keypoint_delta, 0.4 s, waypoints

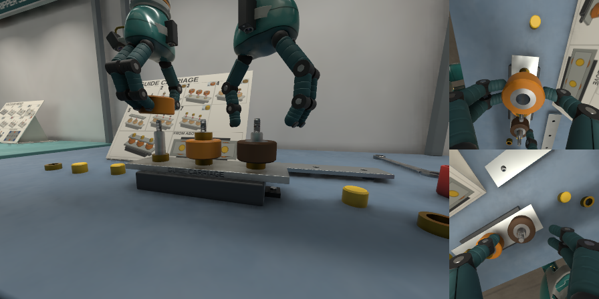R 53 -14 237, 1 100 -1, 73 -1 -69, 80, tips 0 -49 145, 12 48 147, -12 48 146. L -117 -27 285, 0 100 1, 26 -1 97, 51, tips 0 34 134, 12 -33 132, -12 -34 134. Base. Camera 102, 0 14 99, 100 0 0

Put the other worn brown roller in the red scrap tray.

R497512501503499499492501501t500500500i500500500m500500500 L501499499495500486503500516t500490497i500507498m500507499 B500500500
